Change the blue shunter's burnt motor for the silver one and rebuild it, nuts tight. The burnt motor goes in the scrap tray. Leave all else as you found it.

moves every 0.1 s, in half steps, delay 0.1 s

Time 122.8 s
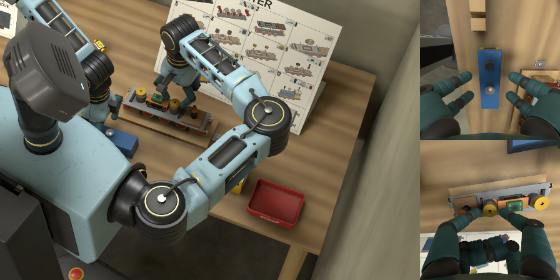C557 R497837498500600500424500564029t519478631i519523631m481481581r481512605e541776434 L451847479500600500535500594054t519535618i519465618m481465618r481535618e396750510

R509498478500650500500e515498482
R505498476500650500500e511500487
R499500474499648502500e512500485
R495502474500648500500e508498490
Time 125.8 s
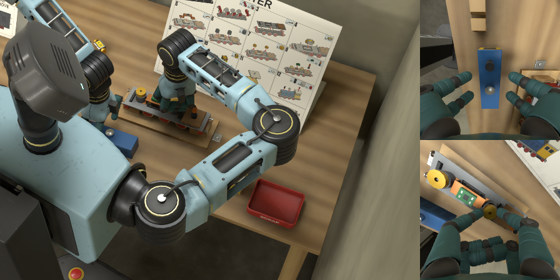C557 R496839490500600500592500540018t518483631i519517632m481481581r481512605e544777431 L451847478500600500535500594054t519535618i519465618m481465618r481535618e396749510

R516498513500358500500e499496502
R515498517500352500500e496496505
R510498519500352500500e492500510
R505500521500350500500e489500513
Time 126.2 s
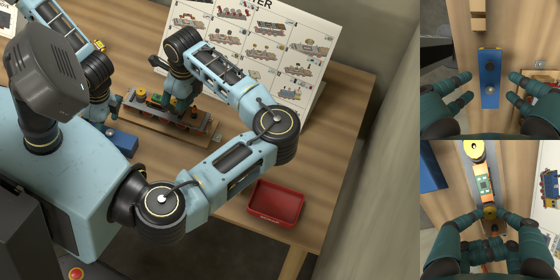C557 R499839493500600500535500594018t518483631i519517632m481481581r481512605e544776431 L451847478500600500535500594054t519535618i519465618m481465618r481535618e396750510

R500500522500350500500
R496500522500350500500
R490498520500350500500
R486498518502352501500e485500518
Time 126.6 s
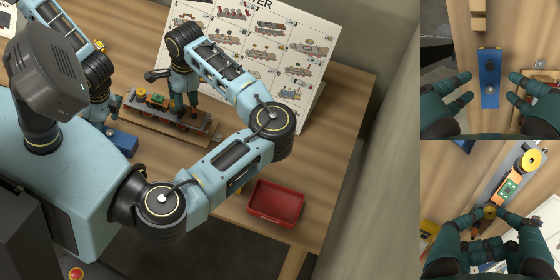C557 R498839496500600499453500588018t518483631i519517632m481481581r481512605e542777434 L451847478500600500535500594054t519535618i519465618m481465618r481535618e396749510

R483498515502352501500e485496516
R479498511502350501500
R476500506500350500500
R475500503500350500500
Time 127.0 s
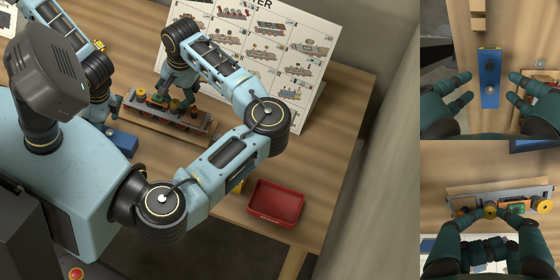C557 R496839499499600500403499525018t518483631i519517632m481481581r481512605e539777436 L451847479500600500535500594054t519535618i519465618m481465618r481535618e396749510

R475500497500350500500e489500511
R475498492502352501500e493498506
R477498487502352501500e497496503
R481500484502352501500
